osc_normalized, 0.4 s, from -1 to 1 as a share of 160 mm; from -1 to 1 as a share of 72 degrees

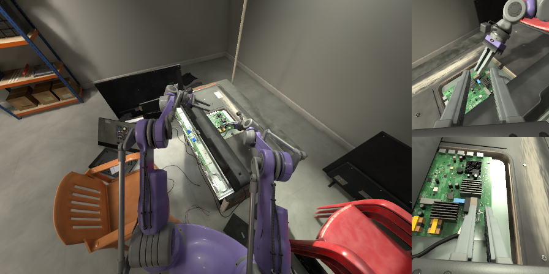R 767 74 61, 54 54 -64, 71 -71 0, 13. L 682 226 243, 30 -84 -45, -95 -26 -14, 32. Camera 27 23 846, 57 19 -80, 32 -95 0

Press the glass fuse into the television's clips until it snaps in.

[0.001, -0.002, 0.000, 0.000, 0.000, 0.000, 1.00, 0.000, 0.000, 0.000, 0.000, 0.000, 0.000, 0.21]
